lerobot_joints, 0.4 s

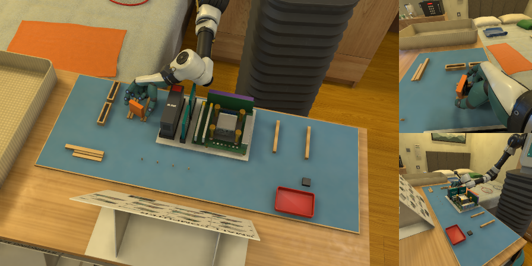R joints 2 24 82 -28 -76 141, 414 -545 45, 55 -32 -77, -51 -86 -1, 44, tips 15 6 125, 15 87 126, 6 44 74, -10 40 66, -21 39 60. Torso joints 454. Base. Camera 1214 -375 1113, -56 2 -83, -3 100 5
{"j1.pos": 1.7, "j2.pos": 24.1, "j3.pos": 82.2, "j4.pos": -28.0, "j5.pos": -76.3, "j6.pos": 140.6, "grip.pos": 46, "thumb_x.pos": 15.3, "thumb_y.pos": 6.1, "thumb_z.pos": 124.8, "index_x.pos": 15.4, "index_y.pos": 86.8, "index_z.pos": 125.6, "middle_x.pos": 6.2, "middle_y.pos": 43.7, "middle_z.pos": 73.9, "ring_x.pos": -9.8, "ring_y.pos": 40.1, "ring_z.pos": 65.8, "little_x.pos": -21.4, "little_y.pos": 39.2, "little_z.pos": 59.9, "t1.pos": 454.1, "forward.pos": 0.0, "left.pos": 0.0, "turn_left.pos": 0.0}

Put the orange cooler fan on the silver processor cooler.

{"j1.pos": 1.7, "j2.pos": 24.1, "j3.pos": 82.2, "j4.pos": -28.0, "j5.pos": -76.3, "j6.pos": 140.6, "grip.pos": 38, "thumb_x.pos": 15.3, "thumb_y.pos": 11.1, "thumb_z.pos": 124.8, "index_x.pos": 15.4, "index_y.pos": 79.9, "index_z.pos": 125.6, "middle_x.pos": 6.0, "middle_y.pos": 43.7, "middle_z.pos": 74.3, "ring_x.pos": -10.1, "ring_y.pos": 40.1, "ring_z.pos": 66.2, "little_x.pos": -21.1, "little_y.pos": 38.5, "little_z.pos": 59.4, "t1.pos": 454.1, "forward.pos": 0.0, "left.pos": 0.0, "turn_left.pos": 0.0}
